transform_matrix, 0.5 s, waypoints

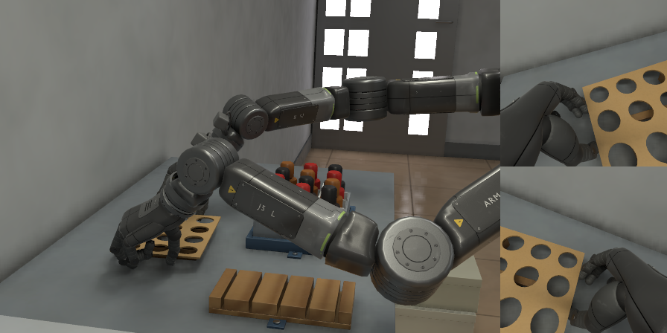R 707 67 826, -2 35 -93, 100 -3 -3, 44, tips 14 17 124, 23 76 125, 6 76 125, -10 41 66, -21 39 60. L 692 287 825, 4 -36 -93, -98 -18 3, 44, tips 14 -17 124, 23 -76 125, 7 -77 126, -10 -40 66, -21 -39 59. Base. Camera 343 1204 1243, 20 -95 -26, -98 -21 2
right matrix: 0.043 0.999 -0.020 0.707 0.935 -0.033 0.354 0.067 0.353 -0.034 -0.935 0.826; gripper: 0.044; thumb: 0.014 0.017 0.124; index: 0.023 0.076 0.125; middle: 0.006 0.076 0.125; ring: -0.010 0.041 0.066; little: -0.021 0.039 0.060
left matrix: 0.183 -0.982 0.037 0.692 -0.915 -0.184 -0.360 0.287 0.360 0.032 -0.932 0.825; gripper: 0.044; thumb: 0.014 -0.017 0.124; index: 0.023 -0.076 0.125; middle: 0.007 -0.077 0.126; ring: -0.010 -0.040 0.066; little: -0.021 -0.039 0.059
base: 0.000 0.000 0.000

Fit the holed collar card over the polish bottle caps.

right matrix: 0.057 0.998 -0.012 0.680 0.932 -0.049 0.359 0.051 0.358 -0.032 -0.933 0.916; gripper: 0.045; thumb: 0.015 0.017 0.124; index: 0.024 0.076 0.125; ring: -0.010 0.041 0.065; little: -0.021 0.039 0.058
left matrix: 0.177 -0.983 0.041 0.665 -0.916 -0.180 -0.360 0.271 0.361 0.026 -0.932 0.915; gripper: 0.045; thumb: 0.016 -0.017 0.124; index: 0.024 -0.076 0.125; ring: -0.010 -0.039 0.064
base: 0.000 -0.001 0.000
